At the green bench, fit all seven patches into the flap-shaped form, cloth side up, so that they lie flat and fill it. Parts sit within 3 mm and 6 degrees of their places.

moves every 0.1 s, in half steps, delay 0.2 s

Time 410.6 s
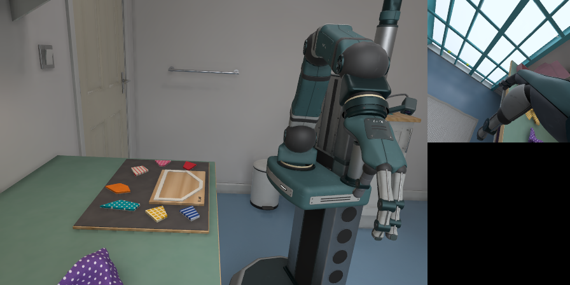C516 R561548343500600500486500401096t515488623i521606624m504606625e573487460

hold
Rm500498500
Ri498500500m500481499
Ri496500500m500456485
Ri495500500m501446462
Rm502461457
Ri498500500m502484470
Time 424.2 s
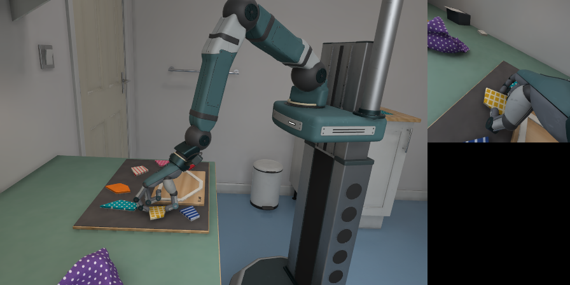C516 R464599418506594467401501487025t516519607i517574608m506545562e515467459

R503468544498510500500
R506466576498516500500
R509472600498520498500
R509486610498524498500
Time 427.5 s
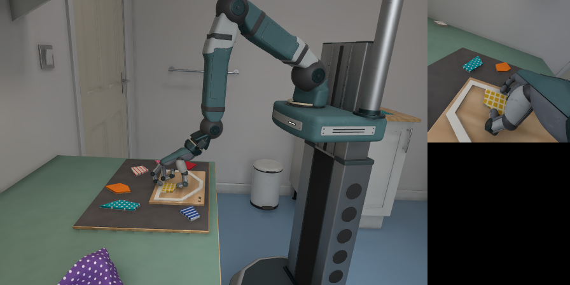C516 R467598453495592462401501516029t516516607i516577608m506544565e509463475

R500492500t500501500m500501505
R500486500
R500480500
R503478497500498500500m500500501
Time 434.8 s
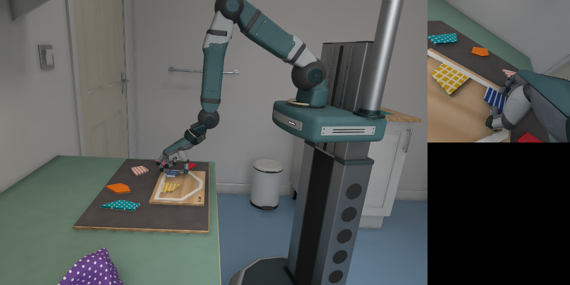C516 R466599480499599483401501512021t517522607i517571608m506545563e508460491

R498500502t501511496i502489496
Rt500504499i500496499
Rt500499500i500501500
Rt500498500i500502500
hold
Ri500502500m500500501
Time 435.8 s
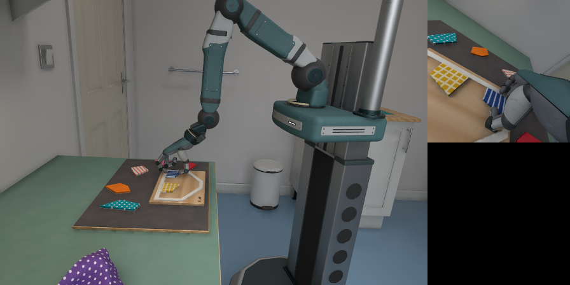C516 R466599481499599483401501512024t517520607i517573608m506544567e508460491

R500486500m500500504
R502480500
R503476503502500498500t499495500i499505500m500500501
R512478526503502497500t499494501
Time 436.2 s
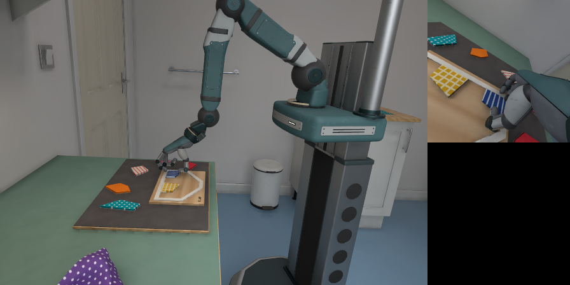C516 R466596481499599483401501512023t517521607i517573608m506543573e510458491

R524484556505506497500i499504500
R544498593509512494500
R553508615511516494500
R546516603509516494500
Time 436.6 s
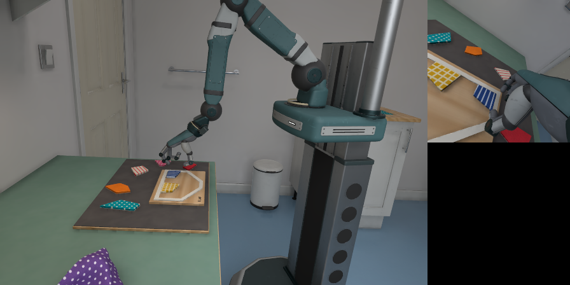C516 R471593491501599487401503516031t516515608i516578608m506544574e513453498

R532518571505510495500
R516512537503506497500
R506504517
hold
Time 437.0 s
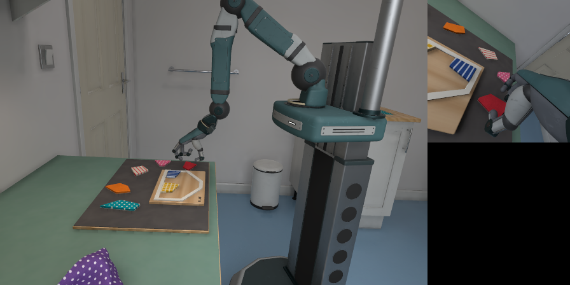C516 R478596507503600491403505524031t516515608i516579608m506544574e512455507

hold
hold
hold
R500508500
R500518500
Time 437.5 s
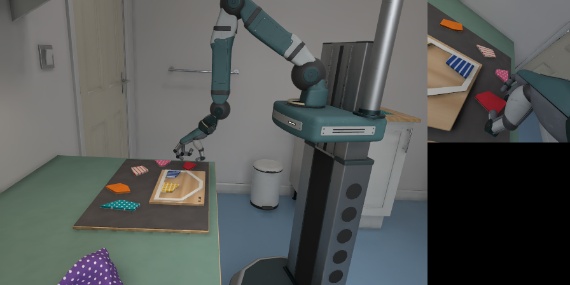C516 R478596507503600491403505525031t516515608i516579608m506544574e512455508

R500522500
R500520500
R500516500
R500510500
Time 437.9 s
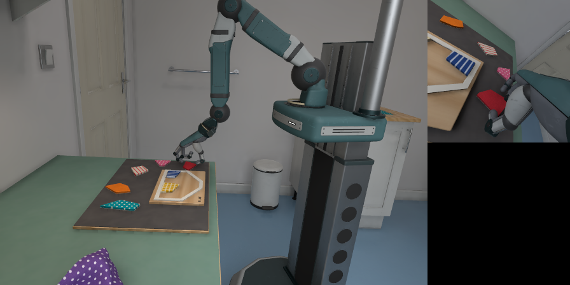C516 R478600507503600491403505525031t516515608i516579608m506544574e510457508

R500506500
R500502500t500504499i501495500
R500500500501500504500
R502500500502500508500t500504499
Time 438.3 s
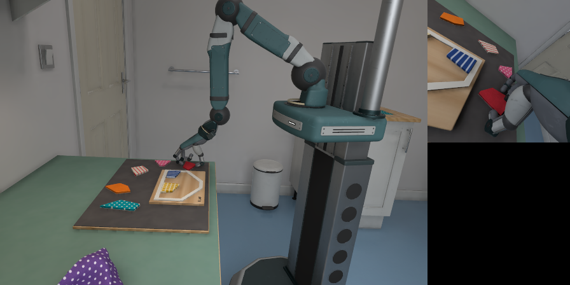C516 R478602507503600491403505525030t516516608i516577608m506544574e508460508

Rt501505499i501494499
R500500502
Rt500501500i500498499
Rt500506498i501493497m500500498
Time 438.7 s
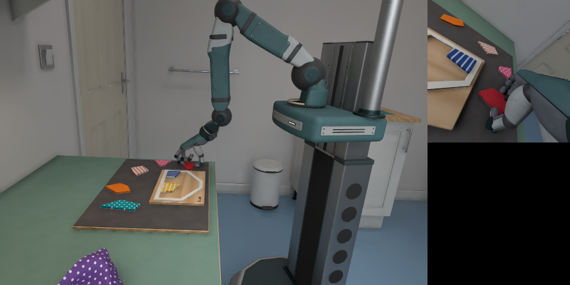C516 R478602507499600492403502525024t517520607i517572608m506544574e508461508

Rt500512497i502488495m500500497
Rt501514496i502486495m500500497
Rt501515496i502485494m500500497
Rt501516495m500500497
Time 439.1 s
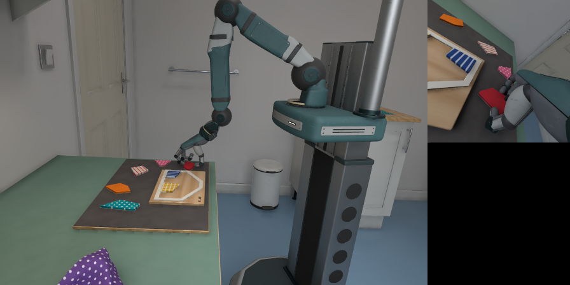C516 R478601508500600492403502525024t517520607i517572608m506544571e508461508

R500502500500498500500m500500497
R500502498508488500500m500500497
R500500498518474498500
R500500498522466497500m500500497
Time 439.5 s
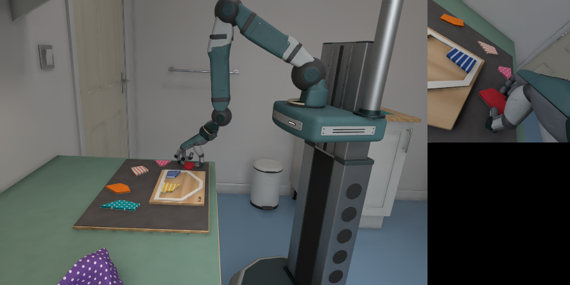C516 R478601508500600494402501522023t517520607i517572608m506544567e508461508

R499500496522466497500
R499500496522466499500
R499500496523466501500m500501498
R500502498523468501500
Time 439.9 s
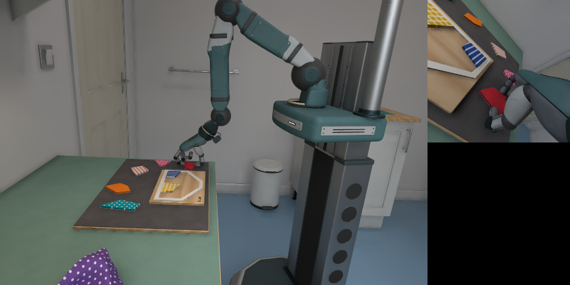C516 R478601508501599510400501498023t517520607i517572608m506544564e508460506

R502500498523468503500
R502500498522470506500
R502500498522472506500
R502500498522472506500
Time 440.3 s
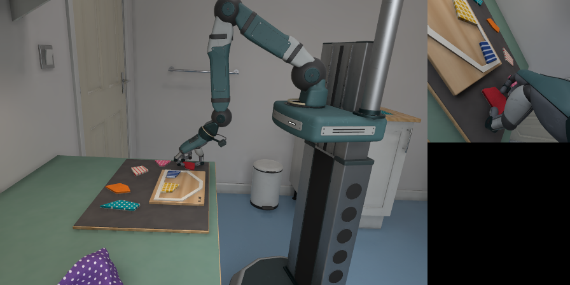C516 R478601508494596526403501475024t517520607i517572608m506545563e507461505

R502500498520474508500
R500502498513484505500
hold
R500500500
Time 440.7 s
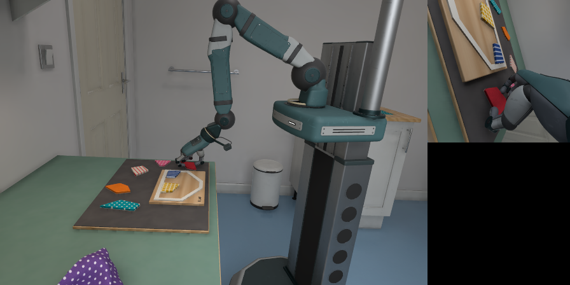C516 R478601508485592537409501459024t517520607i517572608m506545563e506463504

hold
Rt499512496i502488496
Rt500504499i501496499
Rt500499500i500501500
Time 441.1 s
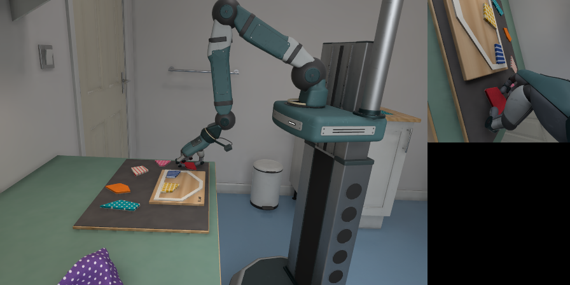C516 R478601508485592537409501459024t517520607i517572608m506545563e506463504

Rt500497500i500502500
hold
hold
Rt500501500i500501500m500499505
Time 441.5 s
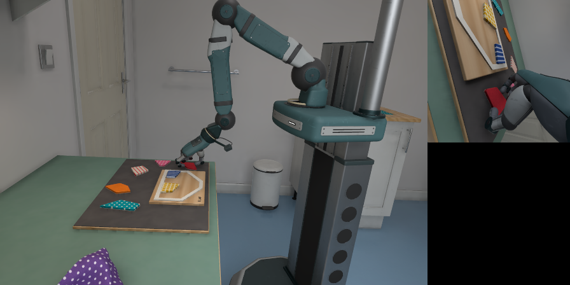C516 R478601508485592537409501459027t517518607i517574608m506545563e506463504

Rm500498507
R500498500m500499507
R500492500m500500506
R500486500
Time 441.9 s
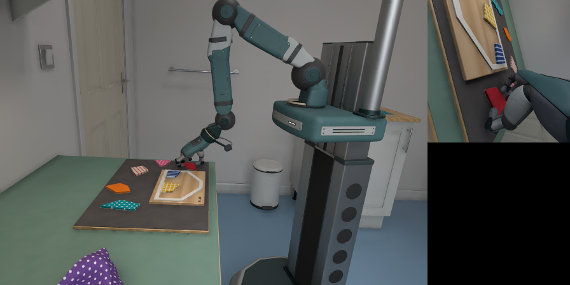C516 R478601508485592537409501459026t517518607i517575608m506543569e506463504

R500480500m500500503
R499474496498500500500t499495502i499506503
R490462480492504502500t499491511i498514516
R479452458484508503500t499484516i499517517
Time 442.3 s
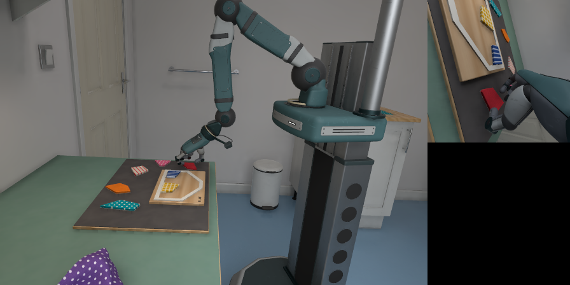C516 R478597507485592537409501459028t517517607i516576609m506543574e509459503

R464444428472514504500t499484513i500511510
R450440402462518504500t502490506i501506502
R444446389456520503500t501497501i500503500
R443458385455522501500t500498500
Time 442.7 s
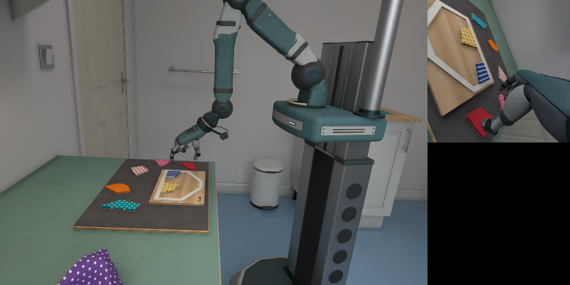C516 R471586494485597521406492468055t516499624i515594625m506543574e516449496

R445470385453524500500t498498500
R445482387453524500500
R445494385453524498500t499500500
R445506385454524496500
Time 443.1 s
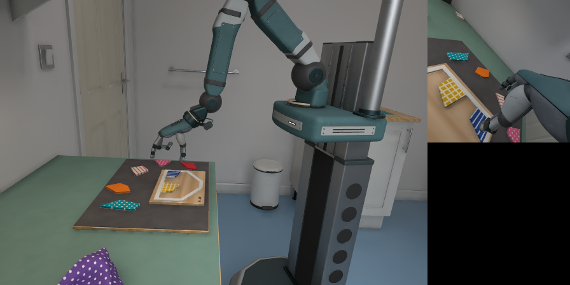C516 R459579470486599491402485489058t515497624i515596625m506543574e519448486

R445520387454524494500
R445530387454526494500
R448542392453526492500
R452550400457524491500
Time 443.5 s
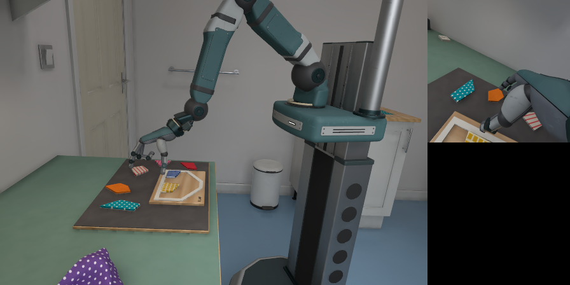C516 R447582445486591462401489511057t515498624i515596625m506543574e514457476

R464548426468518493500
R477540452479512496500
R489524478
R496510493496502501500
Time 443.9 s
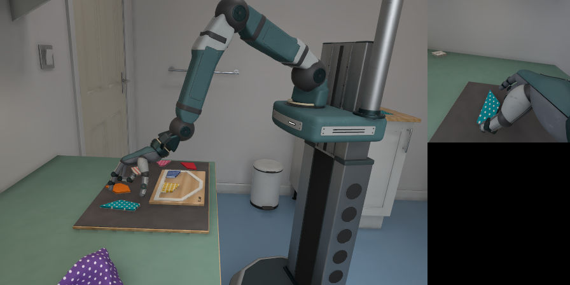C516 R439591428485581443403500525057t515498624i515596625m506543574e508470468

hold
hold
R500508502
R500516502
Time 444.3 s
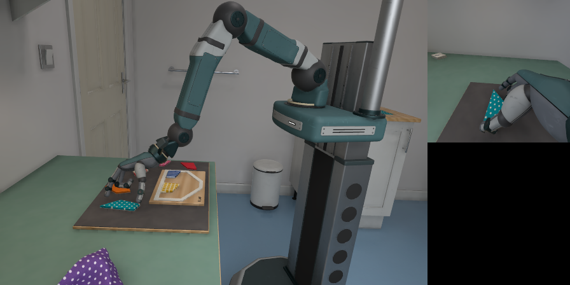C516 R439592427484580441403500526057t515498624i515596625m506543574e508472467

R500520502
R500518500
R500514500
R500510500502498500500
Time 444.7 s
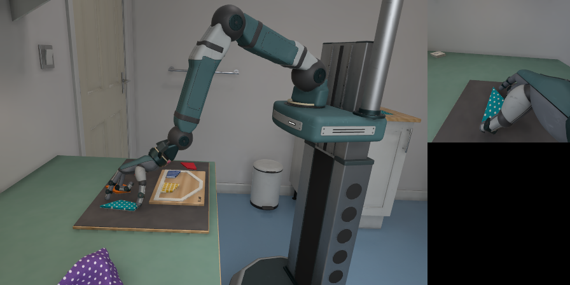C516 R439596427484580442403500526057t515498624i515596625m506543574e506475467

R499504496516488497500
R496498493529478494500
R494496491534472495500
R496496493534470495500
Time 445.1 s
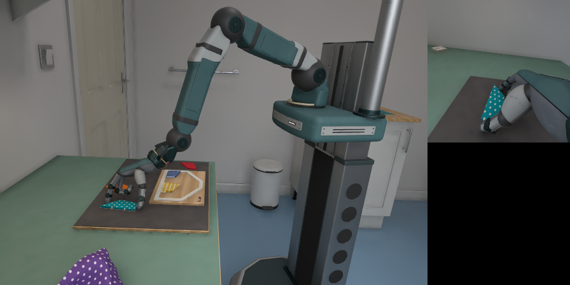C516 R439597427490585449402500518057t515498624i515596625m506543574e507475466

R498498492530470498500
R496496491529470500500
R496498491525470501500
R498498492525470501500
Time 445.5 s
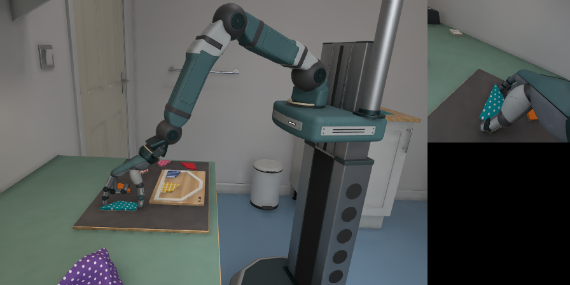C516 R438597426501595468400500496057t515498624i515596625m506543574e508473466

R500498492523470503500
R500498492522470506500
R498498490520470506500
R500500492520472506500
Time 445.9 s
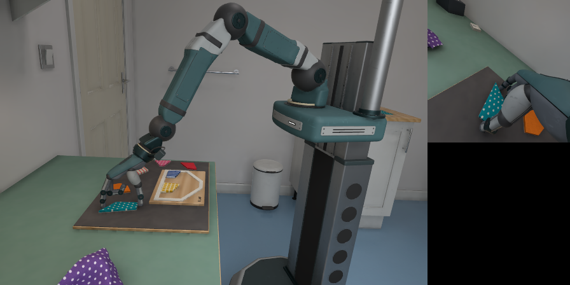C516 R438597425503599486403500475057t515498624i515596625m506543574e508473465

R500500492520472506500
R500500492518470508500
R500500492519470510500
R502500491517470511500
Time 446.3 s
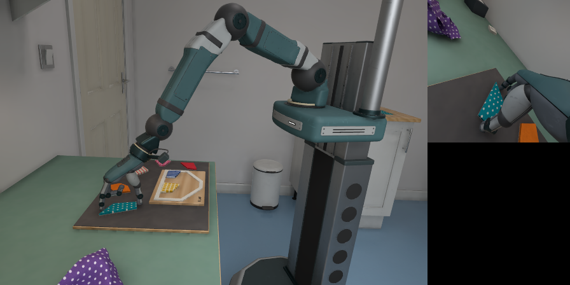C516 R438597423500600500411500455057t515498624i515596625m506543574e509473463

R503500493517472511500
R503500493517472513500
R503500493517470513500
R503502493517470515500
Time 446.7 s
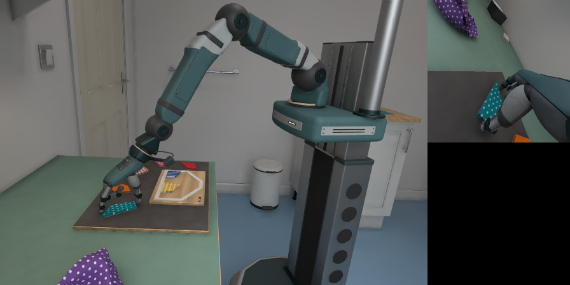C516 R438597422490599512422500437057t515498624i515596625m506543574e509474462

R503502493516470517500
R505502495514472517500
R505500495514472519500
R505500495514472519500
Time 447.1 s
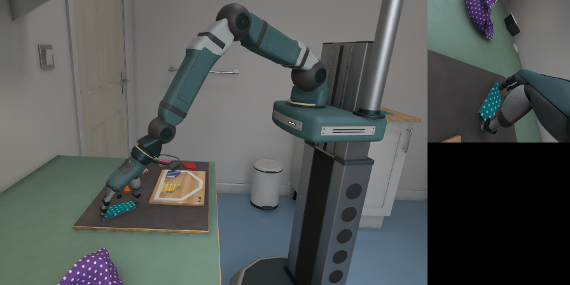C516 R438597421476595519438500422057t515498624i515596625m506543574e510474460

R503502495509482514500
hold
hold
hold
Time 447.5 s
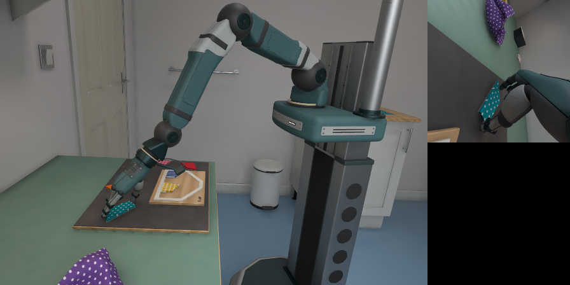C516 R438597421463591522449500414057t515498624i515596625m506543574e510474459

R500496502
R501494504
R500490502
R500484502
R500478500
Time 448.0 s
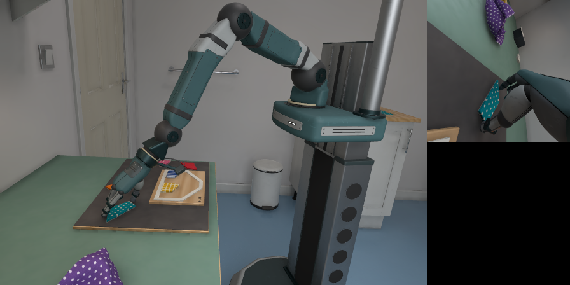C516 R438597421464591522448500414057t515498624i515596625m506543574e511473460

R500474500
R500466500
R500458500
R500460500
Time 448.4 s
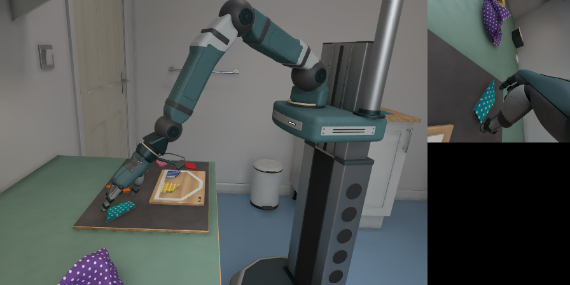C516 R438592421464591522448500414057t515498624i515596625m506543574e512469461

R500468502
R498482500
R498492500
hold
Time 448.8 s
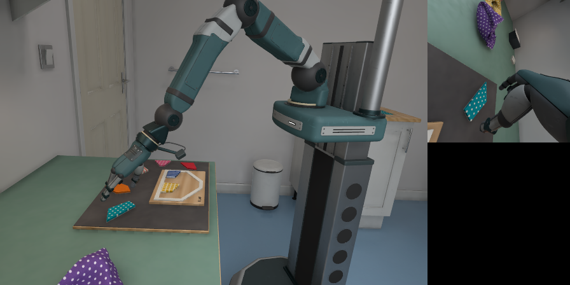C516 R438584421463591522448500414057t515498624i515596625m506543574e515464462

hold
hold
B500500496
B499500490
B499500482
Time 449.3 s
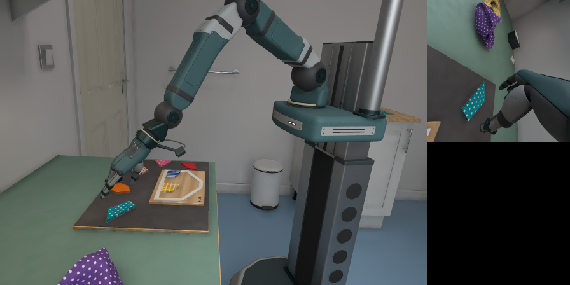C516 R438584421464591522448500415057t515498624i515596625m506543574e515464462

B498500475
R498500502 B498500468
B497500461
B497500455
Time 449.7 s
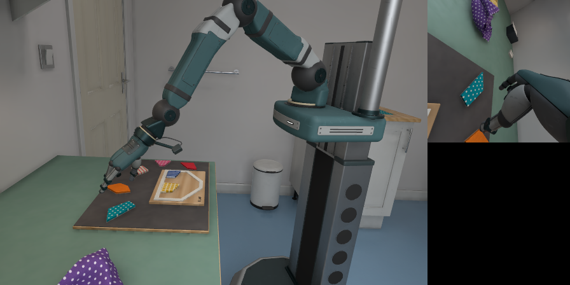C516 R434584432465591524442500418057t515498624i515596625m506543574e513464468

B496500448
B496500443
R500500502 B495500437
B495500432
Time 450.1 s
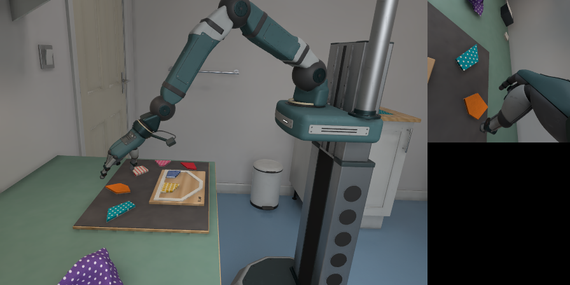C516 R427584457469591529431500427057t515498624i515596625m506543574e510464480

B495500427
B495500424
B494500420
R500498502 B494500417
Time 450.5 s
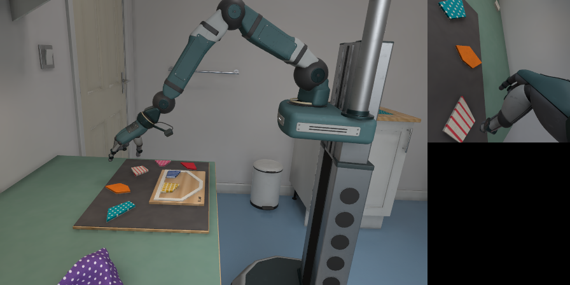C516 R423584492476591535418500443057t515498624i515596625m506543574e510464498

R500498502500500500500 B494501414
R500500502 B494501413
B494501412
B494501412
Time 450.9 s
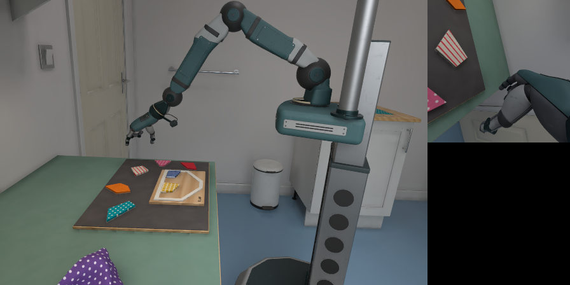C516 R428584535485591540406500465057t515498624i515596625m506543574e514464519

B493501412
B493501413
B494501415
B494501416
